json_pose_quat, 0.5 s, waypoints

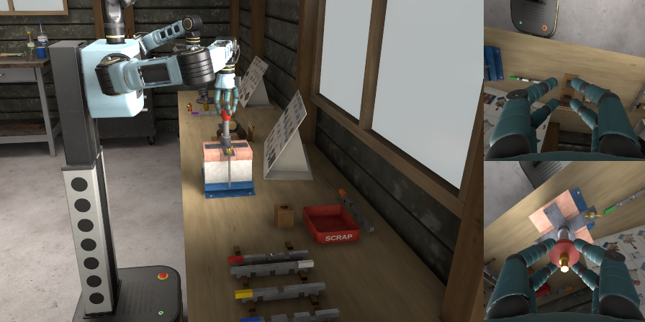R 423 -80 285, 0 1 -100, 50 87 1, 23, tips 20 -19 130, 19 20 131, -19 17 130, -19 -17 130. L 326 364 331, 0 0 -100, -18 98 0, 18, tips 19 17 131, 19 -18 131, -19 -17 131, -19 17 131. Base. Camera 274 -1536 677, 13 92 -37, 99 -14 0
{"right": {"position": [0.423, -0.080, 0.285], "rotation": [0.001, -0.257, -0.967, -0.004], "gripper": 0.023, "thumb": [0.020, -0.019, 0.130], "index": [0.019, 0.020, 0.131], "middle": [-0.019, 0.017, 0.130], "ring": [-0.019, -0.017, 0.130]}, "left": {"position": [0.326, 0.364, 0.331], "rotation": [0.000, -0.089, 0.996, 0.001], "gripper": 0.018, "thumb": [0.019, 0.017, 0.131], "index": [0.019, -0.018, 0.131], "middle": [-0.019, -0.017, 0.131], "ring": [-0.019, 0.017, 0.131]}, "base": [0.000, 0.000, 0.000]}

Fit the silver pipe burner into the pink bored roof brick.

{"right": {"position": [0.422, -0.080, 0.281], "gripper": 0.010, "thumb": [0.019, -0.016, 0.128], "index": [0.019, 0.014, 0.128], "middle": [-0.018, 0.011, 0.128], "ring": [-0.018, -0.012, 0.128]}, "left": {"thumb": [0.019, 0.016, 0.130]}}
